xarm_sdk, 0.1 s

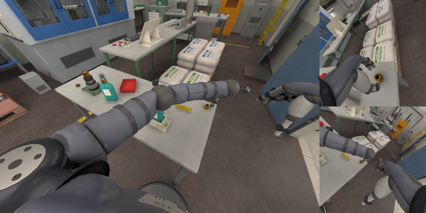R 416 -177 1157, 3 9 -100, 98 17 5, 96, tips 15 -12 123, 21 106 124, 4 106 125, -13 107 122, -28 104 102. L 684 -66 910, 0 0 -100, -91 -42 0, 50, tips 15 -14 124, 24 -79 126, 6 -79 125, -10 -40 66, -21 -39 60. Camera 122 31 1396, 61 27 -74, 40 -92 0
right.set_servo_cartesian([415.6, -176.8, 1156.5, 177.2, -4.7, 100.0])
right.set_gripper_position(850)
right.move_thumb(14.9, -12.1, 123.1)
right.move_index(21.1, 105.7, 124.2)
right.move_middle(3.9, 106.3, 125.3)
right.move_ring(-12.5, 106.7, 121.6)
right.move_little(-28.2, 104.4, 102.2)
left.set_servo_cartesian([684.4, -66.4, 910.3, -179.8, 0.0, -65.3])
left.set_gripper_position(440)
left.move_thumb(15.0, -14.4, 124.4)
left.move_index(23.9, -79.1, 125.7)
left.move_middle(6.0, -79.1, 125.1)
left.move_ring(-9.9, -40.1, 66.1)
left.move_little(-21.5, -38.8, 59.8)

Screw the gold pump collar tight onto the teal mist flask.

left.set_servo_cartesian([683.3, -66.1, 903.1, -179.8, 0.0, -65.3])
left.set_gripper_position(438)
left.move_middle(6.8, -79.3, 125.9)
left.move_ring(-10.0, -40.0, 66.0)
left.move_little(-21.6, -38.8, 59.5)
